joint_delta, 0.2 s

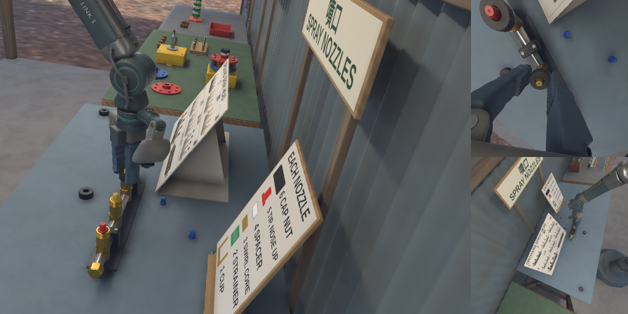R joints 23 64 79 0 36 126, 625 -254 918, 1 0 -100, 51 -86 1, 32. Torso joints 373. Base. Camera 580 -1077 1460, 29 83 -48, 96 -24 16

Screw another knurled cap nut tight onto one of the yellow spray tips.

R502495511487497793487 B500500500
